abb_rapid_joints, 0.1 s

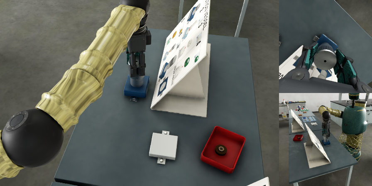R joints 110 1 81 59 112 93 -121, 848 188 113, 0 0 -100, 3 100 0, 57. Torso joints 401. Base. Camera 692 -586 794, 15 68 -72, 98 -22 0
MoveAbsJ [110.2,1.2,81.2,59.4,111.8,93.3,-121.0], vmax, fine, tool0;
g_MoveTo 56.5;
Set_torso [401.3];
Set_base [0.0,0.0,0.0];

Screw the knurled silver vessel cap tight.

MoveAbsJ [112.2,0.8,77.5,59.5,115.0,91.5,-96.7], vmax, fine, tool0;
g_MoveTo 44.6;
Set_base [0.1,0.0,0.0];
